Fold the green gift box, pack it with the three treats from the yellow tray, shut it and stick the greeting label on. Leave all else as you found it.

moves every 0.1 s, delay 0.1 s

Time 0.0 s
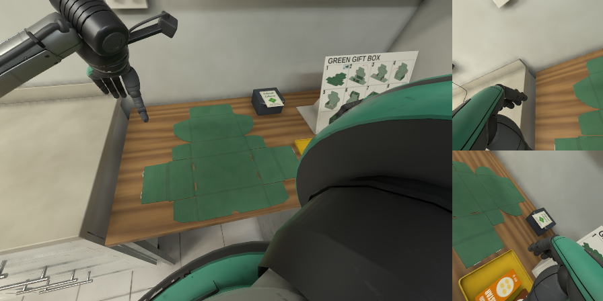C552 R601589341500600501440500580096t515488623i521606624m504606625r487607622l472604602e603580251 L453569337500600499559499419096t515512623i521394624m504394625r487393622l472396602e412541254 E463549

hold
Rm500498500
Ri498500500m500481499r500489501l500498501
Ri496500500m500456485r500458494l502476507
Ri495500500m502445462r502437467l506446496
Rm502459456r503450448l507439468
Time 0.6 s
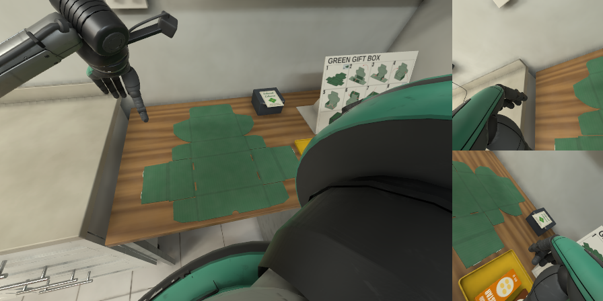C552 R601589341500600501440500580085t515488623i518605624m504572617r487577620l473589608e603580251 L453569337500600499559499419096t515512623i521394624m504394625r487393622l472396602e412541254 E463549

Ri498500500m502483469r502477457l505462455
Rl501489465
Rm500499494l500500486
Rm500500496r500500498l500502495
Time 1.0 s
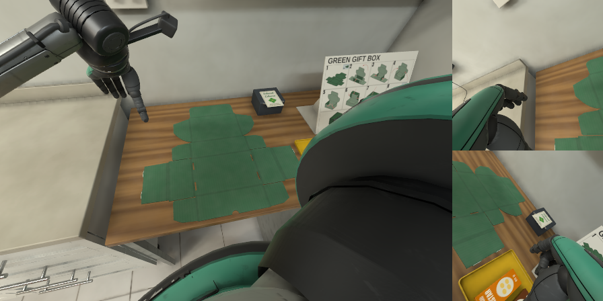C552 R601589341500600501440500580071t515488623i516605624m506544578r490539571l478538564e603580251 L453569337500600499559499419096t515512623i521394624m504394625r487393622l472396602e412541254 E463549

Rr500500498l500501497 B499500496
Rr500500498 B495499485
Rr500500498 B490499471
Rl501500499 B485499456
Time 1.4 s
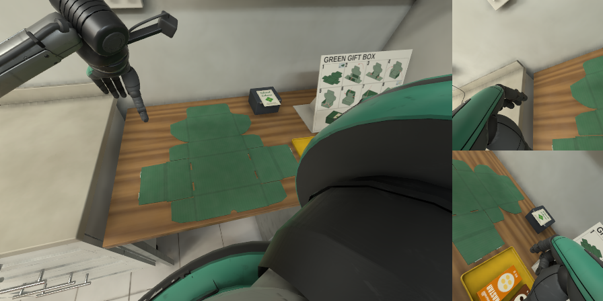C552 R602589341501600500440500580072t515488623i515606624m506544575r490539568l478539561e603579252 L453569337500600499559499419096t515512623i521394624m504394625r487393622l472396602e412541253 E463549

B480499444
Rr500501499 B477498435
B475498430
Rr500501499 B475499426
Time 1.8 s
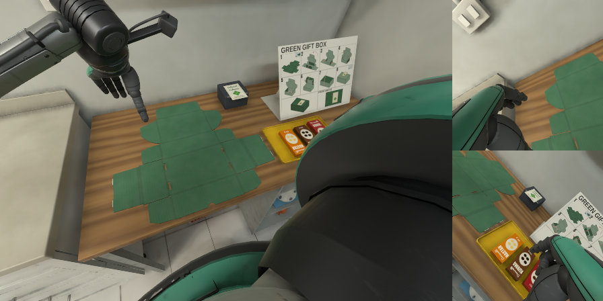C552 R601589341500600501440500580072t515488623i515606624m506544575r490540567l479539560e602579254 L453569337500600499559499419096t515512623i521394624m504394625r487393622l472396602e410541252 E463549

B475499426
B476499429
B478498436
B481499446
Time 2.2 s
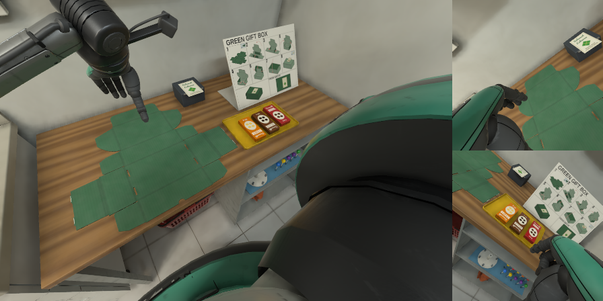C552 R601589341500600501440500580072t515488623i515606624m506544575r490540566l479539560e602580254 L453569337500600499559499419096t515512623i521394624m504394625r487393622l472396602e410541253 E463549

B486499458
B490499472
B496499486
hold
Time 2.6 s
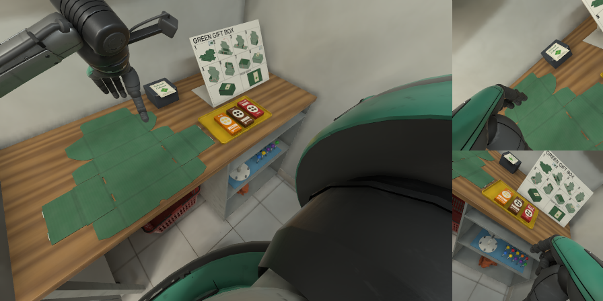C552 R601589341500600501440499580072t515488623i515606624m506544575r490540566l479539560e602580252 L453569337500600499559500419096t515512623i521394624m504394625r487393622l472396602e411541254 E463549

hold
hold
hold
hold
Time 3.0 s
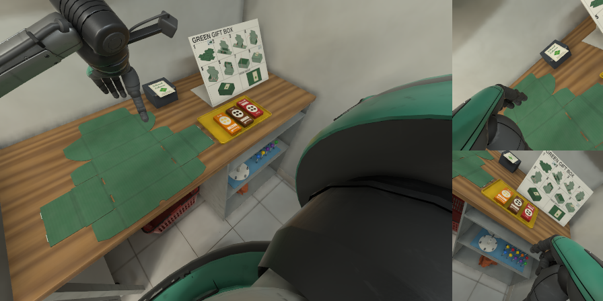C552 R601589341500600501440500580072t515488623i515606624m506544575r490540566l479539560e604580250 L453569337500600499559499419096t515512623i521394624m504394625r487393622l472396602e412541254 E463549

R500501499 L500501499e501506501
R499507500e497510503 L499508501e505525503
R499516501e495520505 L499518501e508544505
R500523501e493526505 L499525501e510553506
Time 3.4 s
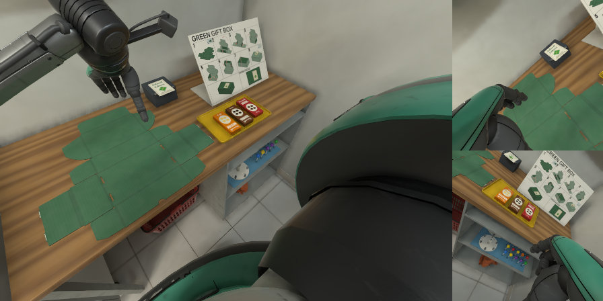C552 R601589340501600501440500580072t515488623i515606624m506544575r490540566l479539560e603579251 L453569337500600499559499419096t515512623i521394624m504394625r487393622l472396602e413543254 E463549

R500526500e493527504 L500527501e511553506
R500524500500500500500e493526503 L500524500e512550506
R500520500e495524504 L500520499e512546506
R500512500e497521506 L500512499e513540508
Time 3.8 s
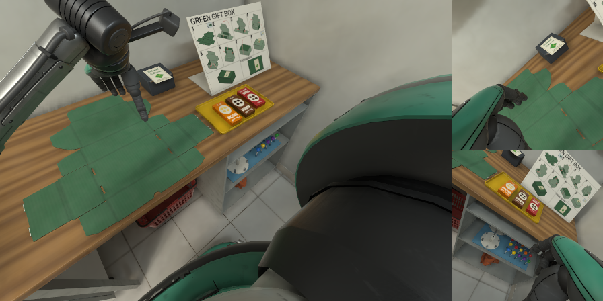C554 R604590337501600500441500580072t515488623i515606624m506544575r490540566l479539560e602580249 L455570334500600499559499419096t515512623i521394624m504394625r487393622l472396602e419555253 E463549

R500504499e499512504 L501503499e513525506
Le508510503
hold
L500501499
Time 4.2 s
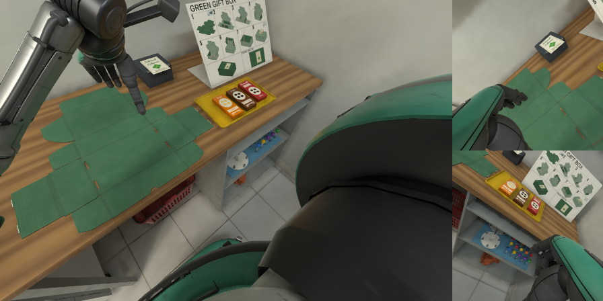C554 R605587336501600501441500580072t515488623i515606624m506544575r490540566l479539560e602581249 L456567333500600499559499419096t515512623i521394624m504394625r487393622l472396602e425562254 E463549

hold
E504500
E523500
E554499
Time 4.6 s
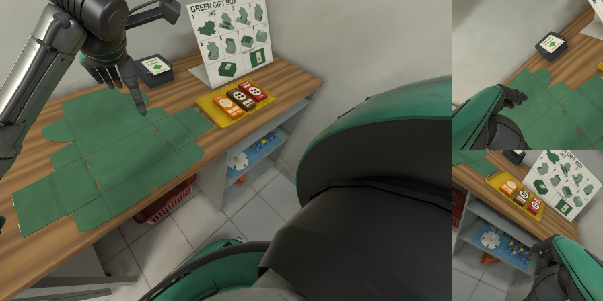C554 R606587335501600500441500581072t515488623i515606624m506544575r490540566l479539560e602581248 L457567333500600499558499419096t515512623i521394624m504394625r487393622l472396602e425562255 E464549

R500500500 E587498
E609498
E612498
E595499
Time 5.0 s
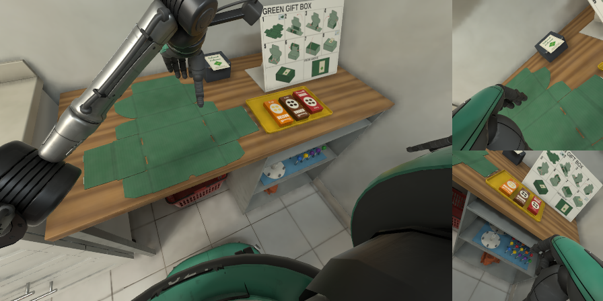C555 R635587293501600500473500596072t515488623i515606624m506544575r490540566l479539560e602581213 L495567343500600499527499404096t515512623i521394624m504394625r487393622l472396602e438562280 E484549

E562499
hold
hold
hold
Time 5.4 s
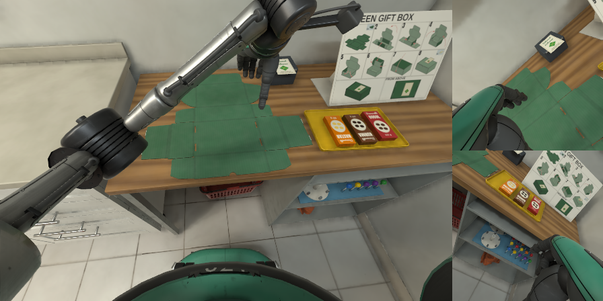C555 R647587256501600500499500600072t515488623i515606624m506544575r490540566l479539560e594581188 L525567341500600499500499400096t515512623i521394624m504394625r487393622l472396602e454562296 E499549

hold
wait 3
L499501501500501501500
L498505502498504502500
L495512503496510504500
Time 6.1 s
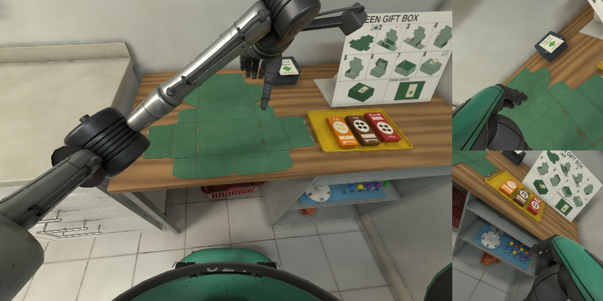C555 R648587255501600500500500600072t515488623i515606624m506544575r490540566l479539560e594581187 L526568341499600499498499400096t515512623i521394624m504394625r487393622l472396602e454562296 E500549

L491518504494515506500
L487523505492520508500e483501500
L484527506490525508500e478500500
L480530507489528506500e475500499
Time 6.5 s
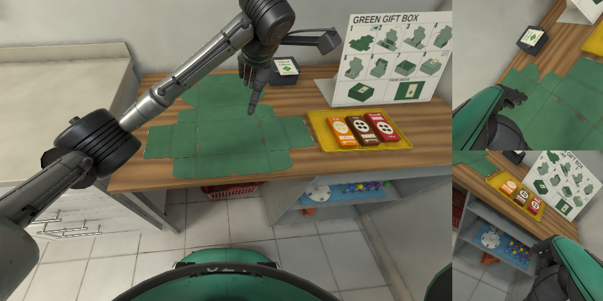C555 R648587255501600500500500600072t515488623i515606624m506544575r490540566l479539560e594581187 L521576343488599490474488404096t515512623i521394624m504394625r487393622l472396602e450563296 E500549

L477532507489530504500e473502498
L474531507490532502500e471501496
L473529507491532499500e470501495
L471526508493531495500e469499494
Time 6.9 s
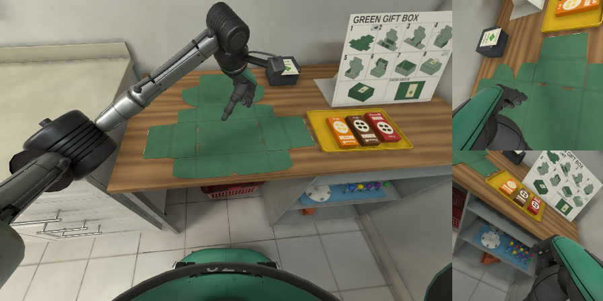C555 R648587255501600500500500600072t515488623i515606624m506544575r490540566l479539560e594581187 L511589345476596484436472428096t515512623i521394624m504394625r487393622l472396602e439563295 E500549

L470524509496529492500e469500492
L471519511499526490500e471499491
L472515511501522489500e473498491
L474512512503518488500e475498491
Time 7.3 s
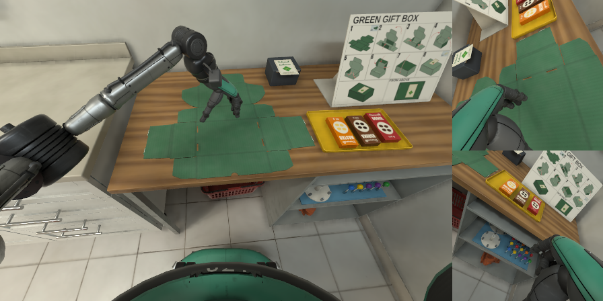C555 R648587255501600500500500600072t515488623i515606624m506544575r490540566l479539560e594581187 L499599350482598488410479461096t515512623i521394624m504394625r487393622l472396602e426562293 E500549

L476508512505514489500e478497491
L479506512506511490500e482498492
L482504510505508492500e486498494
L487503507504505495500e490499496
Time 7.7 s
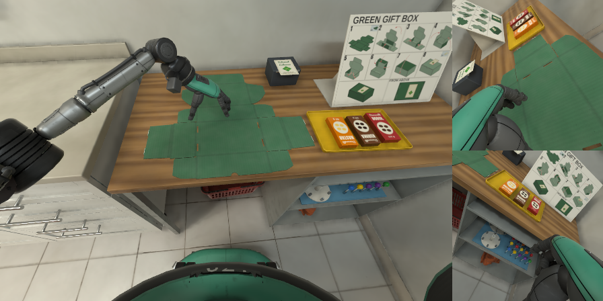C555 R648587255501600500500500600072t515488623i515606624m506544575r490540566l479539560e594581187 L490602355496600497402496479096t515512623i521394624m504394625r487393622l472396602e417561289 E500549

L492501504503502497500e494499497
L497500502501501499500
hold
hold
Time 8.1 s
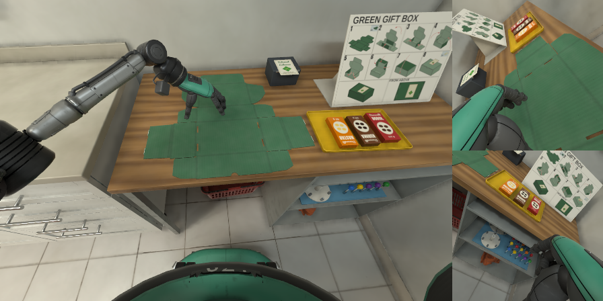C555 R648587255501600500500500600072t515488623i515606624m506544575r490540566l479539560e594581187 L487603357500600500402500482096t515512623i521394624m504394625r487393622l472396602e414561288 E500549

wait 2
R499500501
R498501506501499501500
R495503513
R492505520501498502500
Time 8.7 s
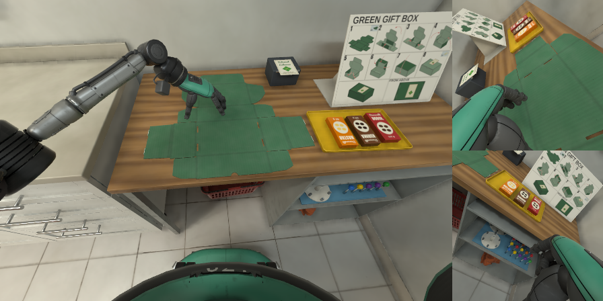C555 R647588256500600500499500600072t515488623i515606624m506544575r490540566l479539560e594581187 L488603357500600500402500482096t515512623i521394624m504394625r487393622l472396602e414561288 E500549

R489506527501497502500e504507512
R485507533502497503500e505509516
R481507540502496503500e506509518
R476507545502495503500e508508520
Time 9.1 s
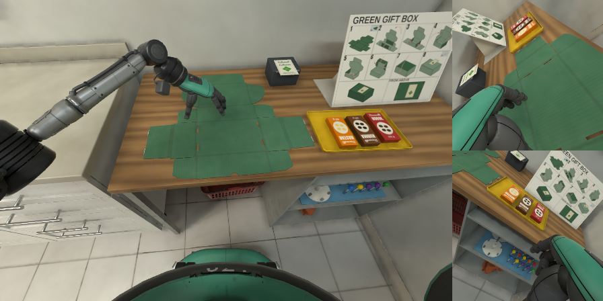C555 R643590267497600502496498600072t515488623i515606624m506544575r490540566l479539560e596584192 L488603357500600500402500482096t515512623i521394624m504394625r487393622l472396602e414561288 E500549

R471506549503494503500e508508522
R465504552503494504500e508508525
R459501554503493503500e508507527
R453499555504492503500e508506529
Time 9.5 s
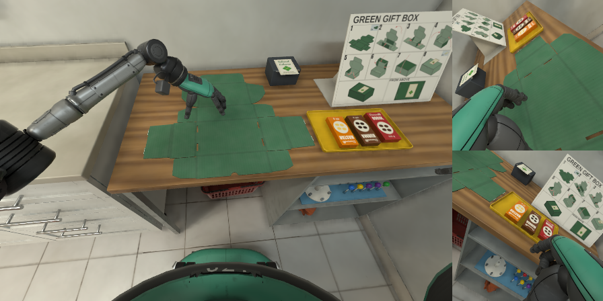C555 R630593288492600505488494599072t515488623i515606624m506544575r490540566l479539560e600587201 L488603357500600500402500482096t515512623i521394624m504394625r487393622l472396602e414561288 E500549

R448497554504492502500e508506531
R444495551504491502500e508504532
R439492547504491501500e508502533
R436491542504491501500
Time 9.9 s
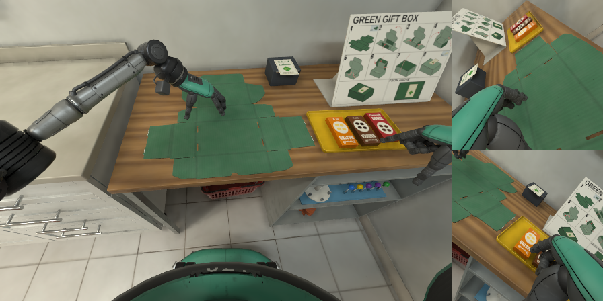C555 R609592310488599507476490597072t515488623i515606624m506544575r490540566l479539560e604589214 L488603357500600500402500482096t515512623i521394624m504394625r487393622l472396602e414561288 E500549

R433491536504491500500
R432491530504491500500e508496531
R432492523505490499500e508494530
R434494516504491499500e507492528
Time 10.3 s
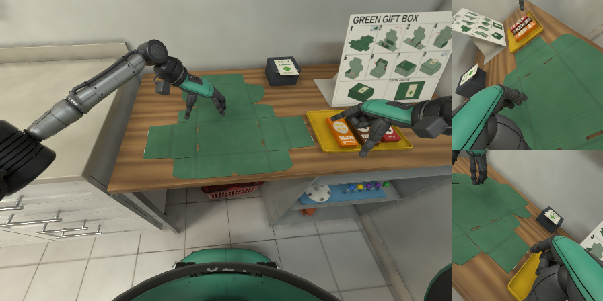C555 R581589326487599510463486592072t515488623i515606624m506544575r490540566l479539560e608587229 L488603357500600500402500482096t515512623i521394624m504394625r487393622l472396602e414561288 E500549

R437496509504491499500e506491526
R441499503503491499500e507489524
R445502497502492499500e507488522
R451504493502493499500e507487519
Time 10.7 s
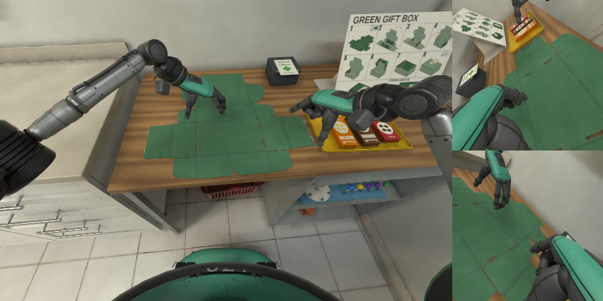C555 R555587331488598513451483585072t515488623i515606624m506544575r490540566l479539560e611583241 L488603357500600500402500482096t515512623i521394624m504394625r487393622l472396602e414561288 E500549

R457507489502493499500e507486517
R462510487501494499500e507486515
R468511485500495499500e507486513
R474512484500495499500e506486511
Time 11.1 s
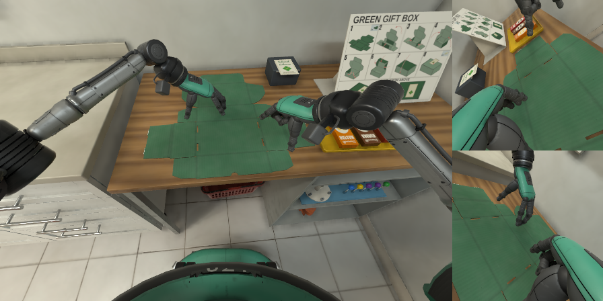C555 R536591327490599513442483580072t515488623i515606624m506544575r490540566l479539560e614577249 L488603357500600500402500482096t515512623i521394624m504394625r487393622l472396602e414561288 E500549

R479513484499495499500e506487509
R483512484499496499500e505488508
R487511486499497499500e505489506
R490511487499498499500e505490505
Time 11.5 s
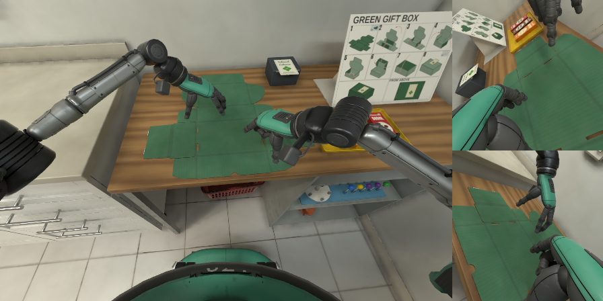C555 R526596321491599512437485576072t515488623i515606624m506544575r490540566l479539560e616572253 L488603357500600500402500482096t515512623i521394624m504394625r487393622l472396602e414561288 E500549

R492509489499498500500e504491504
R495508490499499500500e503493502
R497506493499499500500e502495502
R498504495e500497501
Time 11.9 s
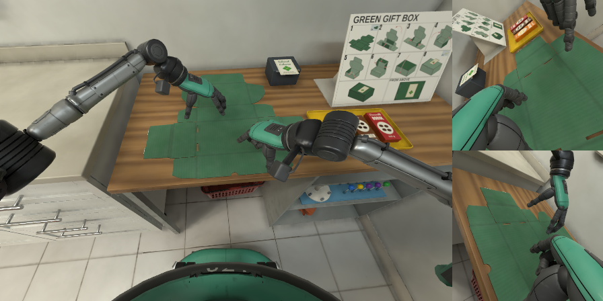C555 R523600316492599510435487575072t515488623i515606624m506544575r490540566l479539560e618568255 L488603357500600500402500482096t515512623i521394624m504394625r487393622l472396602e414561288 E500549

Re500498501
R500500499
hold
hold
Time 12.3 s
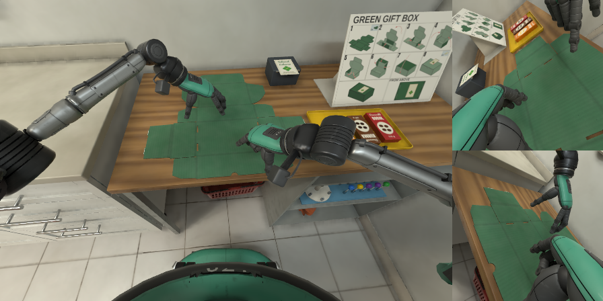C555 R523601315491599510434487574072t515488623i515606624m506544575r490540566l479539560e618567255 L488603357500600500402500482096t515512623i521394624m504394625r487393622l472396602e414561288 E500549

R500511499500500499500t500502500i500499500 L500508500
R500523499t500507502i500493502 L500516500
R499529499t500512501i500489501 L500521500
R500527500t500513500i500485498 L500519500
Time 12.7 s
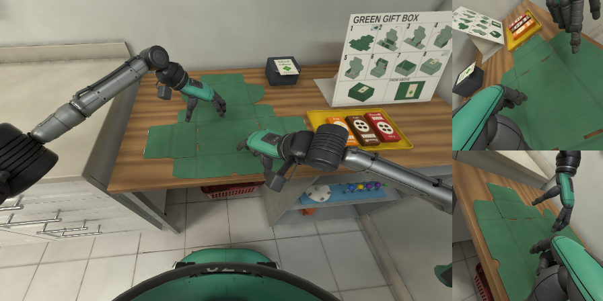C555 R523607315492599509434488574065t515492624i515601625m506544575r490540566l479539560e618569254 L488607357500600500402500482096t515512623i521394624m504394625r487393622l472396602e415562287 E500549

R500517500t500511496i500488494 L500512500
Rt500509491i500490489
Rt500507491i500495492 L500499500
R500500500499500500500t500503495i500496493
